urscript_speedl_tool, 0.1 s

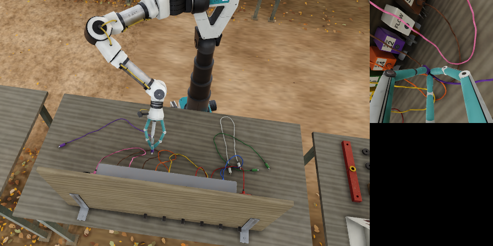R -87 1316 678, -8 78 -63, 8 63 77, 10, tips 0 -19 200, 8 0 197, -7 0 197. Base. Camera 1426, 5 85 53, 100 -5 0

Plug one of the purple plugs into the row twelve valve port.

speedl(in_tool([-0.036, -0.155, 0.155, 0.17, -0.05, 0.04]), a=5)
rq_move(234)
set_thumb([0.000, 0.000, 0.000])
set_index([0.000, 0.000, 0.000])
set_middle([0.000, 0.000, 0.000])
set_base([0.000, 0.000, 0.00])
